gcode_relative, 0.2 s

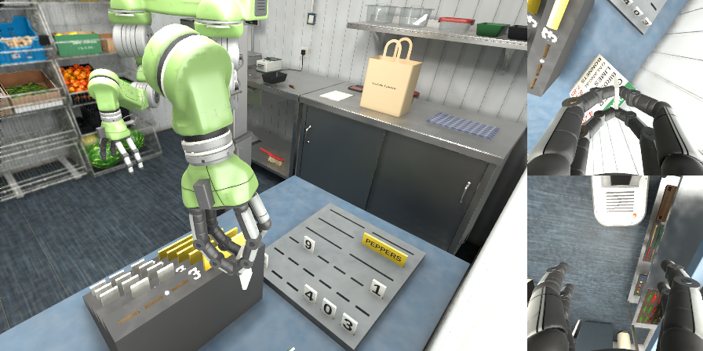R 314 -48 162, 0 0 -100, 0 100 0, 126, tips 18 -74 147, 18 74 147, -18 74 147, -18 -74 147. L 570 645 354, 1 27 -96, -36 90 25, 0, tips 18 10 145, 18 -6 145, -18 -5 146, -18 5 146. Base. Camera 814 840 678, -72 -46 -52, -56 83 4

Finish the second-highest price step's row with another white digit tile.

T2 G91 G1 X24.5 Y-39.4 Z-4.5 A1.9 B0.1 C-6.0 S0.0
